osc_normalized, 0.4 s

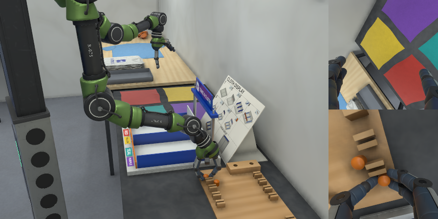R 453 -341 27, 0 0 -100, -85 53 0, 15, tips 0 -17 146, 12 15 147, -12 15 146. L 714 438 294, 48 16 -87, -82 -27 -50, 126, tips 0 75 145, 12 -74 147, -12 -74 147. Base. Camera -207 -1196 795, 44 80 -41, 87 -49 -2

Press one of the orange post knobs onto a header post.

[0.000, 0.000, 0.000, 0.000, 0.000, 0.000, 1.00, 0.000, 0.099, -0.042, 0.000, -0.078, -0.032, 0.000, -0.052, -0.026, 0.000, 0.000, 0.000, 0.000, 0.000, 0.000, -1.00, 0.000, 0.000, 0.000, 0.000, 0.000, 0.000, 0.000, 0.000, 0.000, 0.000, 0.000, 0.000]
